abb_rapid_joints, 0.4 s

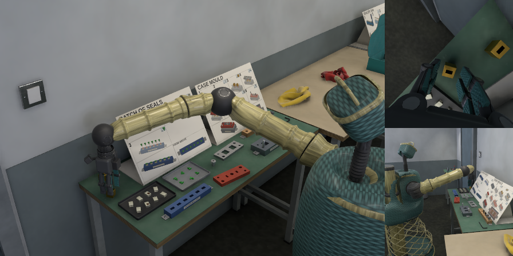R joints 108 15 70 67 113 83 44, 909 6 49, 0 1 -100, 6 -100 -1, 48. Torso joints 432. Base. Camera 172 1103 1058, 29 -81 -50, -94 -34 0
MoveAbsJ [107.9,15.0,69.5,66.7,112.6,83.1,43.5], vmax, fine, tool0;
g_MoveTo 47.7;
Set_torso [431.6];
Set_base [0.0,0.0,0.0];

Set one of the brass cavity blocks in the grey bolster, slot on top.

MoveAbsJ [107.3,15.0,69.2,66.9,112.2,82.3,43.7], vmax, fine, tool0;
